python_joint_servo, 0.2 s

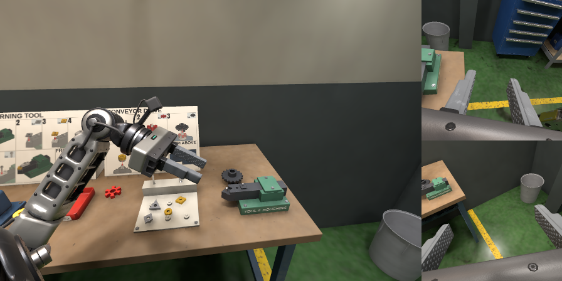R joints 124 126 -36 138 -43 93 8, 165 -330 426, 85 23 -47, 32 -94 12, 110. L joints -3 49 36 127 -68 84 -31, 347 259 275, 41 -81 -41, -89 -46 3, 43. Torso joints 451. Base. Head 36 26. Camera 114 54 495, 72 53 -44, 59 -81 0
right.servo_j([2.163, 2.206, -0.623, 2.412, -0.752, 1.620, 0.139])
right.gripper.move(0.110)
left.servo_j([-0.045, 0.858, 0.637, 2.224, -1.187, 1.468, -0.534])
left.gripper.move(0.043)
torso.move(0.451)
base.move(0.000, 0.000, 0.000)
head.move(0.634, 0.459)

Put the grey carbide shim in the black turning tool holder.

right.servo_j([2.163, 2.206, -0.624, 2.412, -0.753, 1.619, 0.140])
left.servo_j([-0.226, 0.781, 0.824, 2.306, -1.375, 1.484, -0.445])
